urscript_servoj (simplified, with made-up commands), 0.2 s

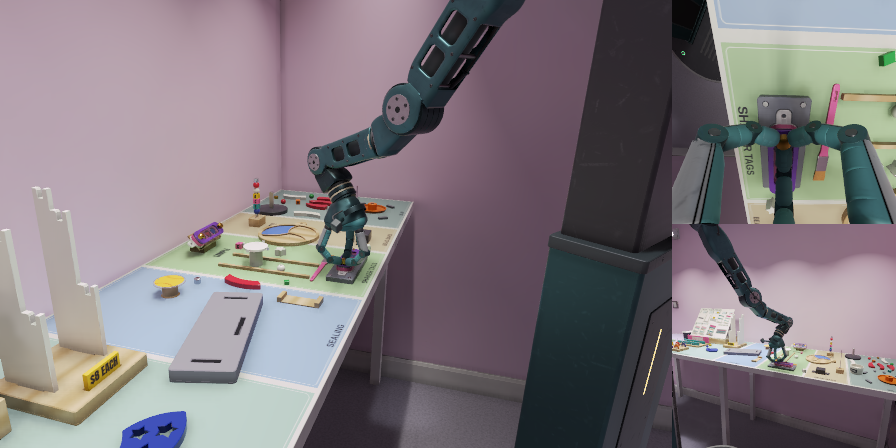R joints -6 27 42 -1 -109 -2, 427 34 28, 1 0 -100, 99 13 1, 11, tips 0 -14 136, 12 7 136, -12 7 136. Torso joints 839. Base. Camera -318 661 428, 74 -60 -30, -62 -78 3
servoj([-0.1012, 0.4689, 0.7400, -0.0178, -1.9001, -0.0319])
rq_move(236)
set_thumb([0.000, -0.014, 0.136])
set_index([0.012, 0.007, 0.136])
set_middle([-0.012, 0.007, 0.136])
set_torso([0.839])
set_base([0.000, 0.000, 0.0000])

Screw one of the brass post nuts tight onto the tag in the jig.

servoj([-0.0214, 0.4374, 0.7957, 0.2526, -1.8787, 0.3723])
rq_move(255)
set_thumb([0.000, -0.012, 0.134])
set_index([0.009, 0.005, 0.134])
set_middle([-0.008, 0.005, 0.134])
set_base([0.000, 0.000, 0.0003])
